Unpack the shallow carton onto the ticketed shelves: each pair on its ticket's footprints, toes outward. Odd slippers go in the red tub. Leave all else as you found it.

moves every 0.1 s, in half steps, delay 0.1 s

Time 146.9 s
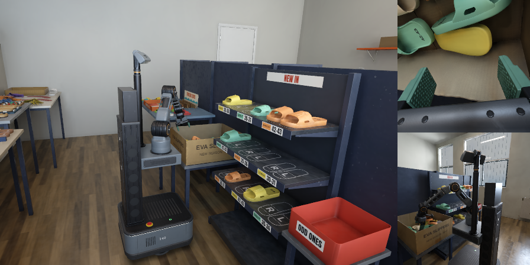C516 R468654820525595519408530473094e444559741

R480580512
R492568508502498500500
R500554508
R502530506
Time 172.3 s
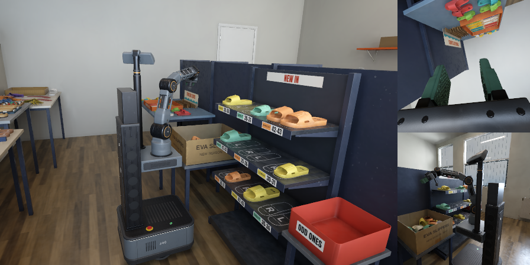C516 R481548807481555581402494481046e448541696

hold
R502502500
hold
hold
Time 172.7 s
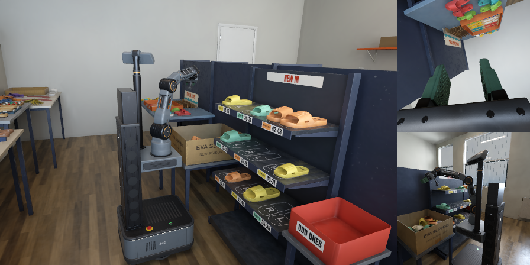C516 R481548806481555581402494481046e448541696

hold
R505530506494500497537 B500500500
R509562511487502495500
R512592515483502492500
R513610513479500488500
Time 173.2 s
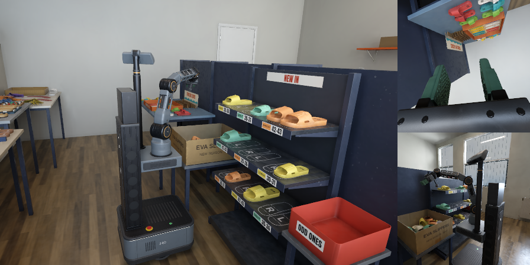C516 R482554807483559579402495482046e448541697

R511626511474498487500
R509634505474498487500
R504638498474496485500
R501638492472494483500
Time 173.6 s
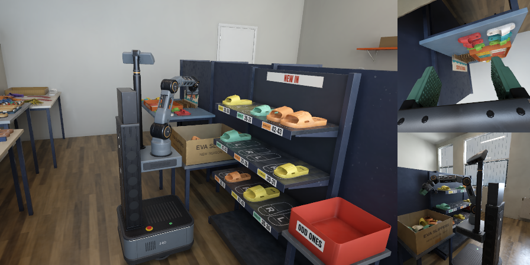C516 R484580809488573567402501481080e450543701

R499638486472492483500
R494636483474490485500
R490634479476488484500
R488634477478486486500
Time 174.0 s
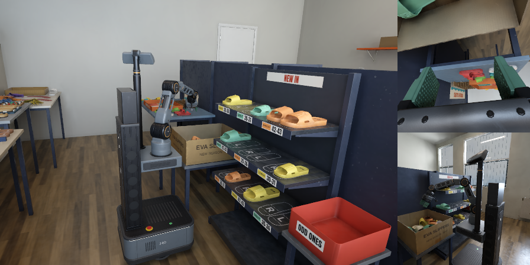C516 R484610807495586551404509474083e451545708

R484634478483486488500
R484634482487488491500
R482634484489492493500
R482630486491494495500
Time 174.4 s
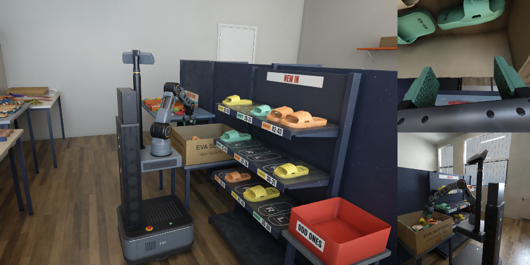C516 R481640802498592538408514463083e453550716

R485620488496496496500
R487608489498498498500
R492584497
R496560504
